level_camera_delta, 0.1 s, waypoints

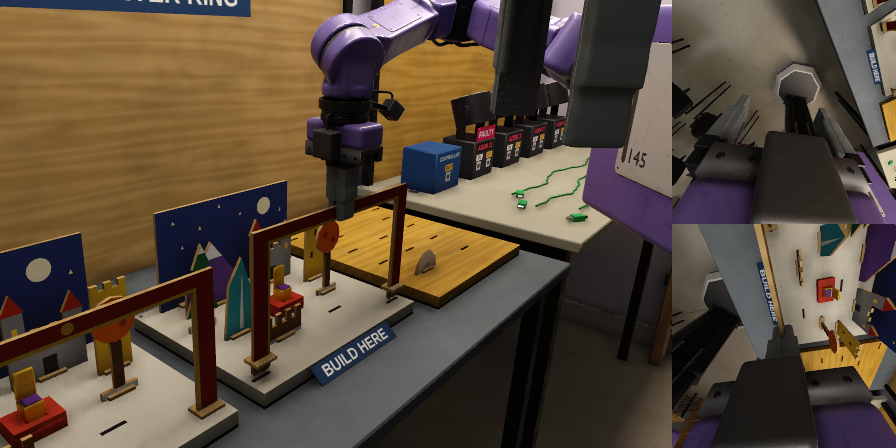R 16 245 760, 0 100 0, -77 0 64, 4. L 124 42 334, 0 100 0, -9 0 100, 94. Base. Camera 1283, 1 33 94, 100 -4 0

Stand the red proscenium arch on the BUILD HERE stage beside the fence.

R500503500500500500497 L501501499 B500500501
